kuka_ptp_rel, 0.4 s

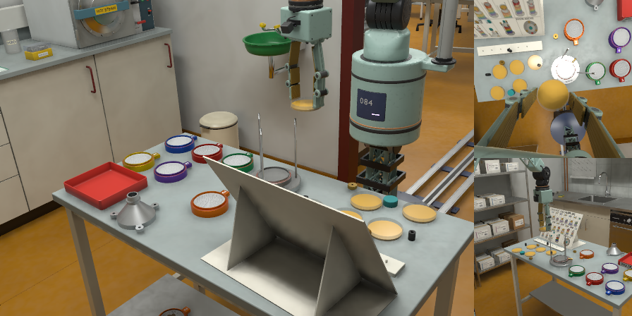R joints -9 31 104 0 45 24, 756 120 282, 0 0 -100, -25 -97 -1, 87. Torso joints 154. Base. Camera 1877 890 756, -66 -62 -44, -66 75 -6

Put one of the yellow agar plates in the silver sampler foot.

PTP_REL {A1 5.09, A2 4.90, A3 -5.02, A4 0.09, A5 0.18, A6 -27.63}
GRIP(81.2)
